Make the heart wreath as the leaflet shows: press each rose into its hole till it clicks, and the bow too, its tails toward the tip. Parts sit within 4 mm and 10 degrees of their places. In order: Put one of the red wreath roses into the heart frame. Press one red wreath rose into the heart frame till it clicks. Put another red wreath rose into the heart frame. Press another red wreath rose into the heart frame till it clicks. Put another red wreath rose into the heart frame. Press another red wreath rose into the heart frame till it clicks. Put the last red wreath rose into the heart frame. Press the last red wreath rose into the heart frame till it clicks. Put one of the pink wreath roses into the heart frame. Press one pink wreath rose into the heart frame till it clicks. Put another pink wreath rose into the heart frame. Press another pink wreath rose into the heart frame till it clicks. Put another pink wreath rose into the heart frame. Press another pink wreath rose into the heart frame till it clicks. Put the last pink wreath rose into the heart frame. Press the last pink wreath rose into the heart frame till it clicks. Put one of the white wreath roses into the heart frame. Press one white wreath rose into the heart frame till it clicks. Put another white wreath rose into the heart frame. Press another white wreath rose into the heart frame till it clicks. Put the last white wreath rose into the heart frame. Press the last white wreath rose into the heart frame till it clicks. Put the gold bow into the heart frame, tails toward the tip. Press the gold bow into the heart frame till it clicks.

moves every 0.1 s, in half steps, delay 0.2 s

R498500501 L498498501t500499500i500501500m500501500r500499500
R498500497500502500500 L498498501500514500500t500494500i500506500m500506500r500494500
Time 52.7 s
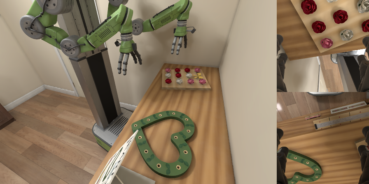C536 R485573420500600500559500581126t518426647i518574647m482574647r482426647e413538422 L569573478500600500441500419126t518574647i518426647m482426647r482574647e498533496

R501498490500504500500 L497498499500534500500t500488500i500512500m500512500r500488500
R504498484500506500500 L497498499500556500500t500489500i500511500m500511500r500489500
R505498478500508500500 L497500499500576500500t500491500i500511500m500511500r500489500
R505500474500510500500 L498500501500588500500t500494500i500511500m500511500r500489500
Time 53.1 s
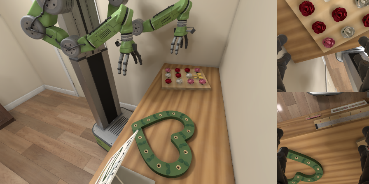C536 R486573418500600500561500579126t518426647i518574647m482574647r482426647e414538422 L569572478500600500423500436110t518563647i518437647m482437647r482563647e498534496

R504500472499512498500 L498498501500594500500t500495500i500511500m500511500r500489500
R505500469499512498500 L498498501500598500500t500495500i500511500m500511500r500489500
R505498469500510500500 L497498499500600500500t500493500i500511500m500511500r500489500e502502499
R504498472500510500500 L497498499500598500500t500492500i500511500m500511500r500489500e500496500
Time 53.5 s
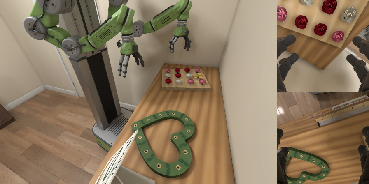C536 R487573413500600500567500575126t518426647i518574647m482574647r482426647e416538422 L569573478500600500400500491092t518556647i518448647m482448647r482552647e499536496

R503500470500512500500 L498498501500598500500t500492500i500512500m500512500r500488500e500496500
R502500468499512498500 L497500502500598500500t500491500i500511500m500511500r500489500e502498499
R500498469499510498500 L498498501500598500500t500491500i500505500m500505500r500495500
R500498469498510501500 L497500499500600500500t500492500i500504500m500504500r500496500
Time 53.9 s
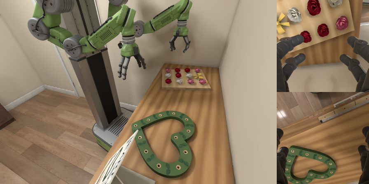C536 R489573406500600501573500569126t518426647i518574647m482574647r482426647e418538422 L569572478500600500421500561068t518547647i518462647m482462647r482538647e499536496

R500498469498512501500 L497498499500598500500t500494500i500501500m500501500r500499500
R499500472500510500500 L498498501500590500500t500491498i500516496m500517496r500484496
R499498475499508498500 L498498501500576500500t500498500i500501500m500501500r500499500
R497498480499506498500 L498498501500558500500t500494499i500505499m500505499r500495499
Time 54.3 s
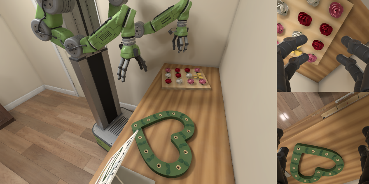C536 R489573399500600500578500562126t518426647i518574647m482574647r482426647e421538420 L569572478500600500490500600049t518535647i518470646m482470646r482530646e499538496

R497500488500506500500 L497498499500540500500t500499500i500493501m500493501r500507501
R496500493 L497498499500524500500
Lt500501501
hold
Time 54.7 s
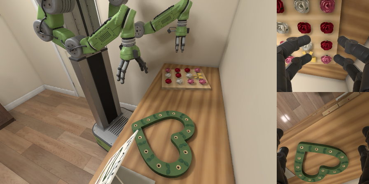C536 R489573396500600500581500559126t518426647i518574647m482574647r482426647e421538420 L569572478500600500522500598045t518531646i518471646m482471646r482529646e500538496

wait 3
L497498502
hold
R497498502 L496498500
hold
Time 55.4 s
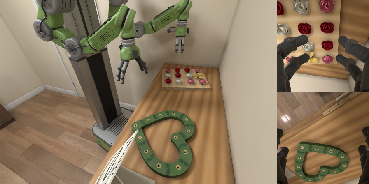C536 R489573396500600500581500559126t518426647i518574647m482574647r482426647e421538420 L569572478500600500524500597049t518532647i518467646m482468646r482533646e499538496

hold
L498498501
B502497495
B507490484
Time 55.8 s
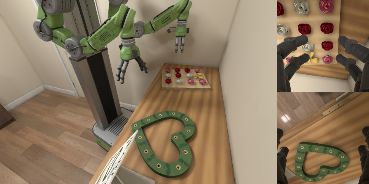C536 R489573396500600500581500559126t518426647i518574647m482574647r482426647e421538420 L569572478500600500524500597049t518532647i518467646m482468646r482533646e499538496

B513480468
B518470454
R495504486 B523462442
B526457434
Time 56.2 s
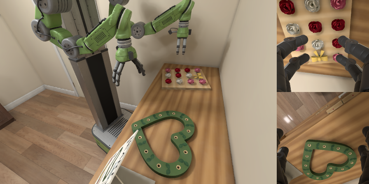C536 R483572387500600499585500553126t518426647i518574647m482574647r482426647e418538415 L569572464500600499530501595049t518532647i518467646m482468646r482533646e500537487

B527455430
B526455431
B524458436
B521463443
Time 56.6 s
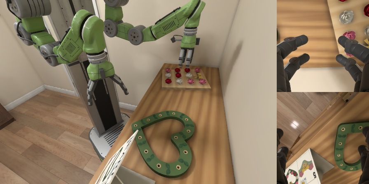C536 R458573349500600500594500533126t518426647i518574647m482574647r482426647e400538393 L559573405500600500551500586049t518532647i518467646m482468646r482533646e497537442

B517471454
B512481469
B506491485
hold
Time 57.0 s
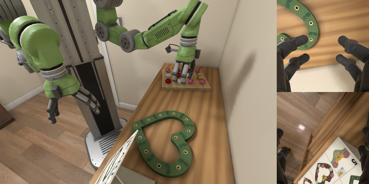C536 R438573332501600500598499520126t518426647i518574647m482574647r482426647e388538384 L546572374500600501562500578049t518532647i518467646m482468646r482533646e491537421

hold
hold
hold
hold
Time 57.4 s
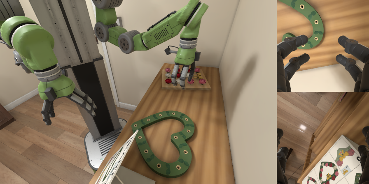C536 R438573332500600500598500519126t518426647i518574647m482574647r482426647e386538382 L545572372499600500563500578049t518532647i518467646m482468646r482533646e489538417

hold
hold
hold
hold
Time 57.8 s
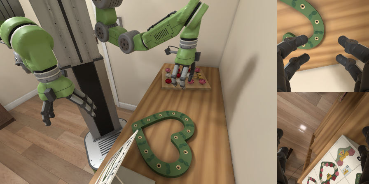C536 R437573330500600500598500518126t518426647i518574647m482574647r482426647e386538382 L545572371500600500563500577049t518532647i518467646m482468646r482533646e489538417

hold
hold
R498498499 L498496499
hold
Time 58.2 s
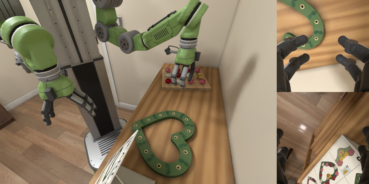C536 R437573331500600500598500519126t518426647i518574647m482574647r482426647e386538382 L545572371500600500563500578049t518532647i518467646m482468646r482533646e489538417

R497498501
hold
hold
L511506519
L527516539
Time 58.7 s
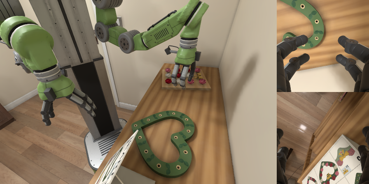C536 R437573331500600500598500519126t518426647i518574647m482574647r482426647e386538382 L545572371500600500563500578049t518532647i518467646m482468646r482533646e489537417

L539524561e505510522
L543532581e500508529
L538534592e493512533
L527536597e487512535
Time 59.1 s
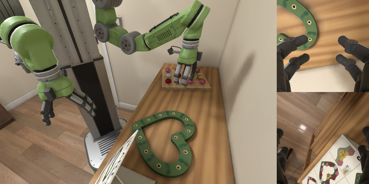C536 R437573331500600500598500518126t518426647i518574647m482574647r482426647e386538382 L552576381499600500563501578049t518532647i518467646m482468646r482533646e490539421

L515534601e480514535
L505534601e474520533
L494534601501498498500
L484532602
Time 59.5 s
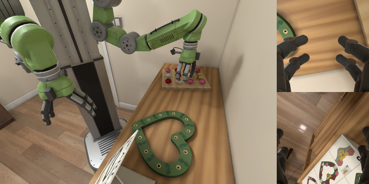C536 R437573331500600500598500518126t518426647i518574647m482574647r482426647e386538382 L557583400499600499563501578049t518532647i518467646m482468646r482533646e488542427

L476532602
L470530600
L465526594
L462524587
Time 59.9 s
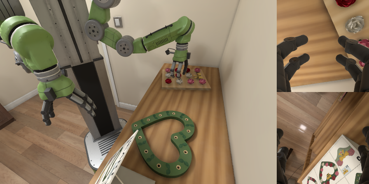C536 R437573331500600500598500519126t518426647i518574647m482574647r482426647e386538381 L554591422500600499562501578049t518532647i518467646m482468646r482533646e480547433

L468518567
L477512547
L486506525
L495502508
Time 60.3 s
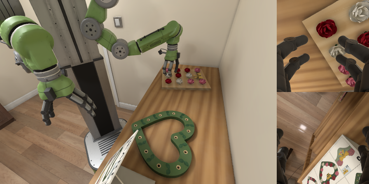C536 R437573331500600500598500519126t518426647i518574647m482574647r482426647e386538381 L547596440500600499562501578049t518532647i518467646m482468646r482533646e472551435

hold
hold
hold
hold
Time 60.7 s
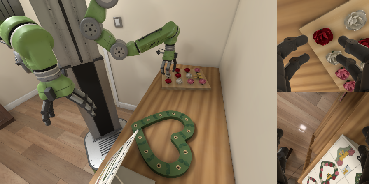C536 R437573331500600500598500519126t518426647i518574647m482574647r482426647e386538381 L545597443500600500562500578049t518532647i518467646m482468646r482533646e470551435

L500516500
L504536498
L504550498
L501558498
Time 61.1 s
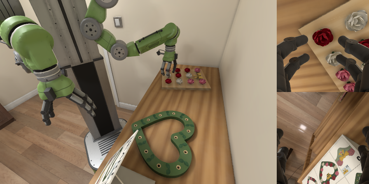C536 R437573331500600500598500519126t518426647i518574647m482574647r482426647e386538381 L545600443500600500562500578049t518532647i518467646m482468646r482533646e470552435

L498550499
L498536499
L497518501
hold
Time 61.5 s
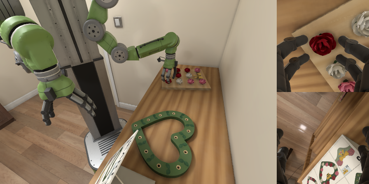C536 R437573331500600500598500519126t518426647i518574647m482574647r482426647e386538381 L546611443499600500562500578049t518532647i518467646m482468646r482533646e470556435

hold
Lt500497499i500502500m500502500r500498500
Lt500491499i500508500m500508500r500492500
Lt500489500i500511500m500511500r500489500
Lt500498500i500503500m500503500r500497500
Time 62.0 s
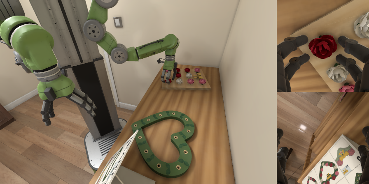C536 R437573331500600500598500519126t518426647i518574647m482574647r482426647e386538381 L546613443500600500562500578046t518531646i518468646m482469646r482532646e470557435

Lt500496498i500507498m500507498r500493498
Lt500493497i500512496m500512496r500489496
L499496502t500492498
L499474502
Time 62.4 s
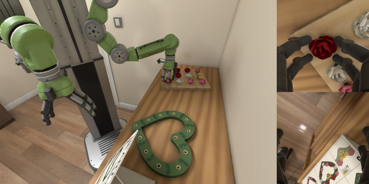C536 R437573331500600500598500519126t518426647i518574647m482574647r482426647e386538381 L546613443500600500562500578034t518525646i518475646m482475646r482526646e470557435

L498450499i500508498m500509498r500491498
L503428488
L510420473i500508498
L521446442e530478498
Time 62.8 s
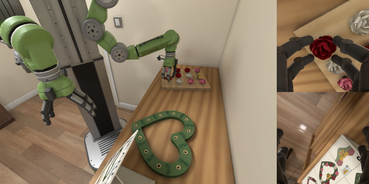C536 R437573331500600500598500519126t518426647i518574647m482574647r482426647e386538381 L546603442500600500562500578030t519523646i518477645m482478645r482523645e471554435

L530480410e539490492
L531496394499502502500e540494486
L525498392
L515498390498502499500
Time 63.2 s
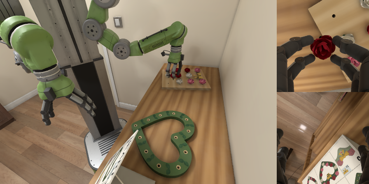C536 R437573331500600500598500519126t518426647i518574647m482574647r482426647e386538381 L552596427500600501563500578029t519523646i518477645m482479645r482522645e476551434

L506496389498502499500
L491496389498502499500m500505499r500495499
L480496391498502499500
L465496396t500495498
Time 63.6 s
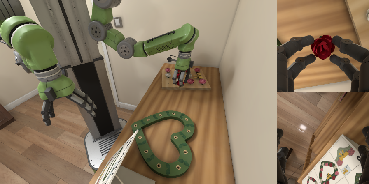C536 R437573331500600500598500519126t518426647i518574647m482574647r482426647e386538381 L554596400500600501564500577028t519522646i518478645m482480645r482521645e484548428

L453496400497502501500
L439496407
L428496417497502501500i500507498
L418496427497504501500
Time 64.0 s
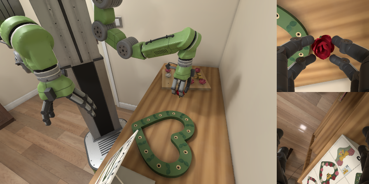C536 R437573331500600500598500519126t518426647i518574647m482574647r482426647e386538382 L547595380500600501565499576027t519521645i518478645m482480645r482520645e485546423

L417498441
L432498458
L451498473
L473500487e494504498
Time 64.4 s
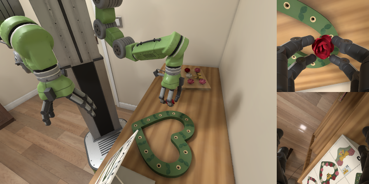C536 R437573331500600500598500519126t518426647i518574647m482574647r482426647e386538382 L530595365500600500566500575027t519521645i518478645m482481645r482520645e480545421

Le498506499
L499498502
L501498503500500500500
L498502503
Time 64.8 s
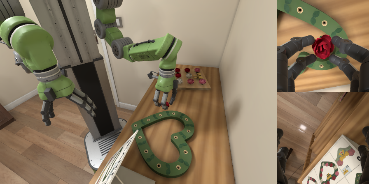C536 R437573331500600500598500519126t518426647i518574647m482574647r482426647e386538382 L525595362500600500566500575026t519521645i518479645m482481645r482519645e478546421

L492514509
L486530517
L482546524
L481552526r501498499
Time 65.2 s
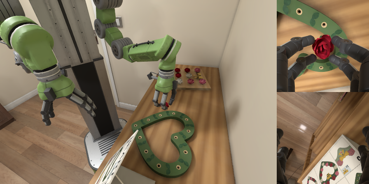C536 R437573331500600500598500519126t518426647i518574647m482574647r482426647e386538382 L524598364500600500566500575026t519521645i518479645m482481645r482519645e476547423

L486548517m501503499
L494540506
L499532502m501502499
L499526502t499495499i501506499r501498500
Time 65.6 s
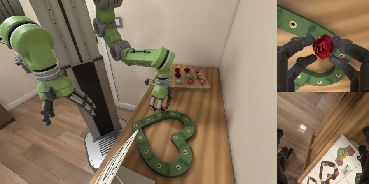C536 R437573331500600500598500519126t518426647i518574647m482574647r482426647e386538382 L521608367500600500566500575026t519521645i518479645m482482645r482519645e473551427

L499514502i501506499m501502500r501498500
Li501505499m501503500r501497500
L499500502i501506499m501503500r501497500
L499500502
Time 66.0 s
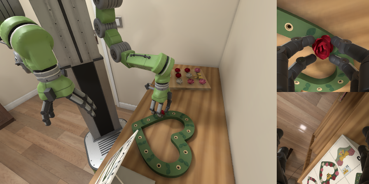C536 R437573331500600500598500518126t518426647i518574647m482574647r482426647e386538382 L521612367500600500566500575025t518520645i518479645m482481645r482519645e473553427

hold
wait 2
L500502500
hold
Li501507498m501504498r501498499
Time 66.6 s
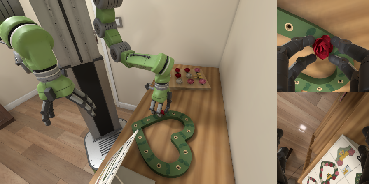C536 R437573331500600500598500519126t518426647i518574647m482574647r482426647e386538381 L521612367500600500566500575024t518520645i518479645m482481646r482518645e473553427

Lt500495499i501508498m501506498r501496499
Lt500494499i501509498m501507498r501495499
Lt500497499i500504499m500503499r500498499
Lt500501500i500499500m500499500r500501500
Lm500498500
Lt500502500i500498500m500498500r500502500
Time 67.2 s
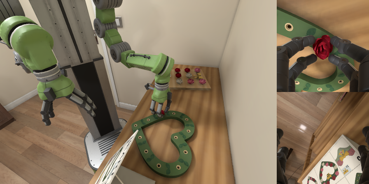C536 R437573331500600500598500519126t518426647i518574647m482574647r482426647e386538381 L521613367500600500566500575026t518521645i518478646m482481645r482519645e473553427

Lt500503500i500498500m500497500r500503500
Lt500503500i500497500m500497500r500503500
L499498502t500509501i500491501m500490501r500510501
Lt500509501i500490501m500490501r500510501
Lt500506501i500493501r500508501
hold
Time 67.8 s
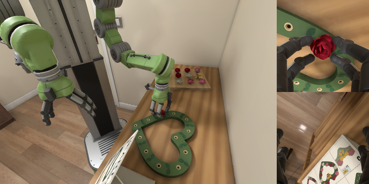C536 R437573331500600500598500519126t518426647i518574647m482574647r482426647e386538381 L522613367500600500566500575035t518525646i518474646m482476645r482523645e473553427

L499492502t500501500
L499482502r500501500
L499474502
L499474502
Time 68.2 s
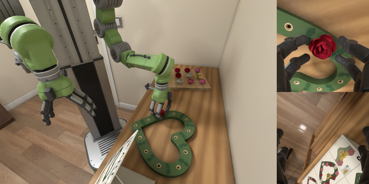C536 R437573331500600500598500519126t518426647i518574647m482574647r482426647e386538381 L522612367500600500566500575048t518531646i518468647m482469646r482531646e473552427

L499482502
hold
hold
L499498502
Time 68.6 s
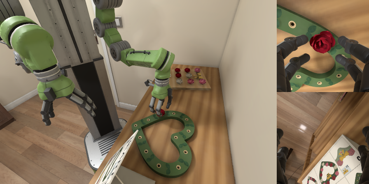C536 R437573331500600500598500519126t518426647i518574647m482574647r482426647e386538381 L522607367500600500566500575048t518532646i518468647m482469646r482531646e473551427

hold
Lt500495500i500506499m500505500r500495500
L499500502t500489500i500512499m500510500r500489500
Lt500489500i500512500m500511500r500489500
L500502500t500488500i500511500m500511500r500489500
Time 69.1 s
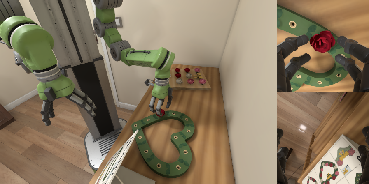C536 R437573331500600500598500519126t518426647i518574647m482574647r482426647e386538381 L522607367500600500566500575043t518529646i518470646m482471646r482529646e473551427

Lt500499500i500501500m500501500r500499500
L497502501t500495499i500507498m500506498r500493498
Lt500496500i500504500m500503500r500496500
L498502503m500503501
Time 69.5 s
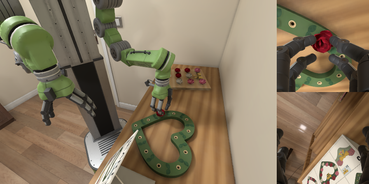C536 R437573331500600500598500519126t518426647i518574647m482574647r482426647e386538381 L522608367500600500566500575022t518519646i518481646m482481646r482519646e474551427

Li500502501m500502501r500498501
L496502502i500501500m500501500r500499500
L494506501t500496498i500507497m500506497r500494497
L496514502t500494498i500509497m500508497r500492497
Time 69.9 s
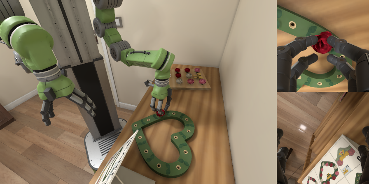C536 R437573331500600500598500519126t518426647i518574647m482574647r482426647e386538382 L521608367500600500566500575014t518514646i518484647m482484646r482515646e473551427

L498522503t500493498i500510497m500508498r500491497
L498530503t500493498i500511497m500507498r500490497
L499532502i500512496m500508497r500489496
Lt500492497i500513496r500488496
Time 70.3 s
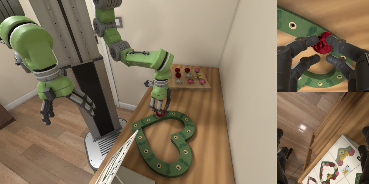C536 R437572331500600500598500519126t518426647i518574647m482574647r482426647e386538381 L521608367500600499566500575011t519512646i518485646m482488645r482514645e473551427

hold
hold
L499510502t499495498i500510497m500506498r500491497
L502484501t499505500i500499500m500495501r500502500
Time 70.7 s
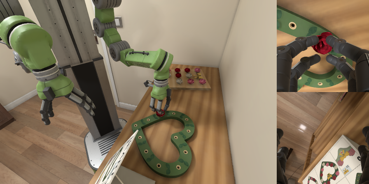C536 R436572331500600500598500519126t518426647i518574647m482574647r482426647e386538381 L521608367501600499566500575011t519512645i518485645m482489644r482514645e473551427

L514450490t499519502i500485502m500482503r500515502
L529424485t500523502i500477502m500476503r500522502
L548442517
L565478557i500491500
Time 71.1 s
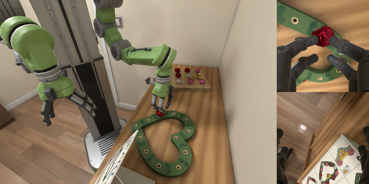C536 R438573330500600500598500518126t518426647i518574647m482574647r482426647e387538381 L525599365500600500566500575034t518526646i518476647m482476646r482524646e476547424

L572496576m500497500r500503500
L572500580
L569500584
L563500587
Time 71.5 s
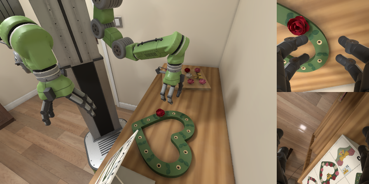C536 R437572331500600500598500519126t518426647i518574647m482574647r482426647e386538382 L537597377499600499566501575049t518533646i518468646m482468646r482532646e478547425

L556500589
L555500591
L551500593
L546500597
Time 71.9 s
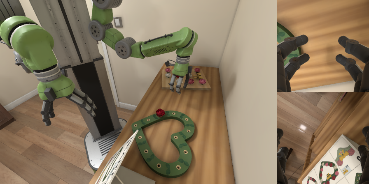C536 R437573331500600500598500518126t518426647i518574647m482574647r482426647e386538382 L553597399499600499566501575049t518533646i518468647m482468646r482532646e483548428

L541500598
L537500601
L531500602
L526500603
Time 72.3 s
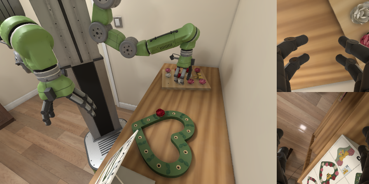C536 R437573331500600500598500519126t518426647i518574647m482574647r482426647e386538381 L561597418499600499566501575049t518533646i518468647m482468646r482532646e486548431

L519500606
L515500605
L510498602
L507498595503498499500
